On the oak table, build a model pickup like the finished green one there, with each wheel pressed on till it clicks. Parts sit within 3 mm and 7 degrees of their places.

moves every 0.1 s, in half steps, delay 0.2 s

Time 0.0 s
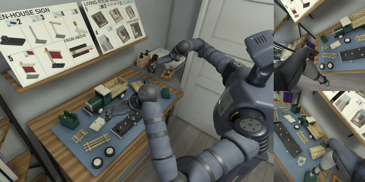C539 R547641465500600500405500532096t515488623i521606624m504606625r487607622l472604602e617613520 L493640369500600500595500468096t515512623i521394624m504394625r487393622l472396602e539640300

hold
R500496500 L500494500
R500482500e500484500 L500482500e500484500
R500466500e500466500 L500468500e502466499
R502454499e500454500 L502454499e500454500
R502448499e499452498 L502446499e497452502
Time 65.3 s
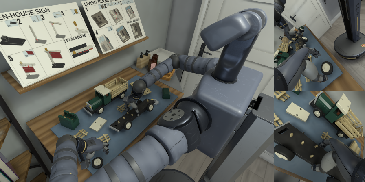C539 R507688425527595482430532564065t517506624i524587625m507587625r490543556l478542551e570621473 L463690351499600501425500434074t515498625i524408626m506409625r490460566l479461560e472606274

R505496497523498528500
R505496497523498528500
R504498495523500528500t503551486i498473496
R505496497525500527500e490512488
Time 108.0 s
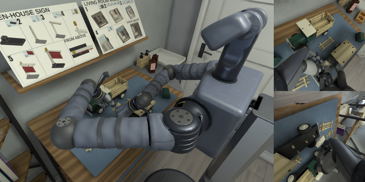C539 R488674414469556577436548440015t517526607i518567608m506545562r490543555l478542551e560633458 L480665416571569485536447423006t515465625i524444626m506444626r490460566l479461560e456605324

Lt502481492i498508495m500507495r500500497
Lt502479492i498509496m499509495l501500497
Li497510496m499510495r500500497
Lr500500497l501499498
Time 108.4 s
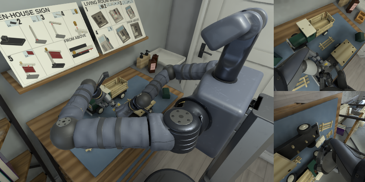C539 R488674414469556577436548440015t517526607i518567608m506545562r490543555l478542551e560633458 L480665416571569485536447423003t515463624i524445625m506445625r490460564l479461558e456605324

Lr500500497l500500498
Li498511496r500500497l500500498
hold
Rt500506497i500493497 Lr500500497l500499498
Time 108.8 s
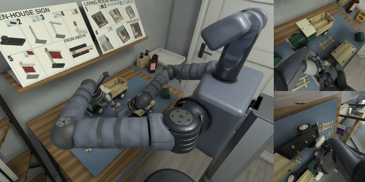C539 R488674414469556577436548440015t517526607i518567608m506545562r490543555l478542551e560633458 L480665416571569485536447423003t515463624i523445625m506445625r490460561l479460555e456605324

Rt500502499i500498499
Rt500499500i500501500
Rt500497500i501502500 Li498510496r499499499l500499498
Rt500496500i500503500
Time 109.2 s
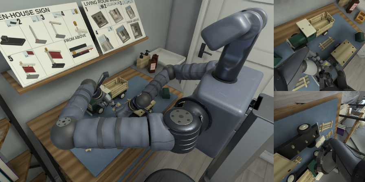C539 R488674414469556577436548440015t517526607i518567608m506545562r490543555l478542551e560633458 L480665416571569486536447423002t515463624i524445626m506445625r491460558l479460553e456605324

Rt500495500i500504500
Rt499494500i498507500m500499505r500498504l500498503 Lr500499499
Rm500498507l501497505
Rm500498508r500498507l500498503
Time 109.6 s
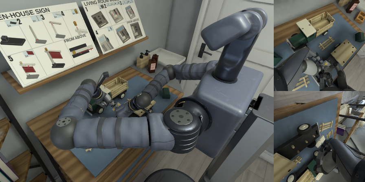C539 R488674414469556577436548440020t517522607i518570608m506545562r490543555l478542551e560633458 L480665416571569486536447423002t515463624i524445626m506445625r490459557l478459551e456605324

Rm500500506l501499505 Lr500498499
Rm500500505r500500503
Rr500500502l501500504
Rm500500502r500500502l500500502
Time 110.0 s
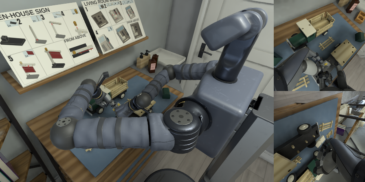C539 R488674414469556577436548440027t516518607i516576608m506543571r490541562l478540555e560633458 L480665416571569485536447423002t515463624i524445626m506445625r490458556l478459551e456605324

Rr500500502
Rr500500502
hold
R502496496r500499501
R503492491
R509484480
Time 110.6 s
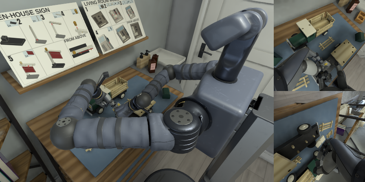C539 R488674414469556577436548440027t516518607i516576608m506543574r490541566l478539559e560633458 L480665416571569485536447423002t515463624i524445626m506445625r490457556l478459551e456605324

R515474471499502498500 L502500499500502500500
R521458477494506499500 L501500497501504502500
R524446489491512497500 L502498496502508506500
R530440514485520495500 L503498493504516509500t503480492
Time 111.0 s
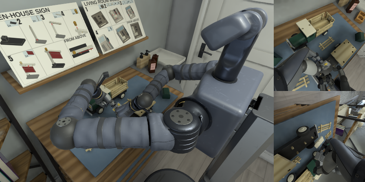C539 R490671410470556577436548440027t516518607i516576608m506543574r490540566l478539559e558632457 L480665416571569485535447423002t515463624i524445626m506445625r490457556l478459551e456605324

R537438535480524494500 L505498490504524514500
R545442554477528494500e530472547 L507498486506528517500e496488498
R549450561476528496500e537444564 L507498486509530518500e498486494
R554460565477528498500e551446567 L507498486511532517500
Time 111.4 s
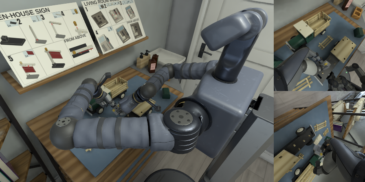C539 R497659412481565573430543443027t516518607i516576608m506543574r490540566l478539559e559630459 L480665414564574479530452418002t515463624i524445626m506445625r490457556l478459551e456604324

R557468566476528496500e567474559 L507500486511532517500
R558476567475528497500 L506500484514530517500
R560482571476528499500 L506502484513530516500
R561488572477528501500 L508502483514530515500
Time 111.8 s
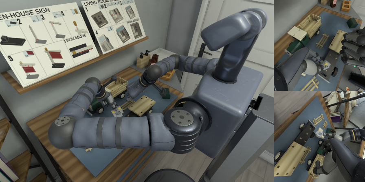C539 R509650426497578562420536452027t516518607i516576608m506543574r490540566l478539559e570621473 L481665410547584472515461409002t515463624i524445626m506445625r490457556l478459551e455602323

R560494571478528502500 L508502483516532514500
R560500571477528505500 L506504484515532512500
R560504571477528505500 L506504484515530512500
R561512572477528505500 L505504482516530511500
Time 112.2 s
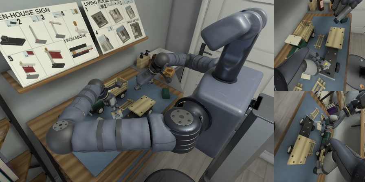C539 R522647441508588546411527464027t516518607i516576608m506543574r490540566l478539559e592623482 L481666407530591473497472404002t515463624i524445626m506445625r490457556l478459551e456602318

R563518571477528508500e634502497 L505504482518530510500
R561524568478528510500 L505506482520530509500
R560530566479528511500 L507506481519532507500
R556540564479528511500 L504506481519532507500
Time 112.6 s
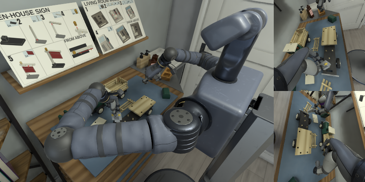C539 R536650456511595528404517480027t516518607i516576608m506543574r490540566l478539559e620624485 L482667404517596479476483404002t515463624i524445626m506445625r490457556l478459551e456604313

R552548559482528512500 L502508482519530504500
R544554550482526512500 L502508482519530504500
R536556541484522513500 L504510483519530504500
R524544530489516509500 L503514486518526502500
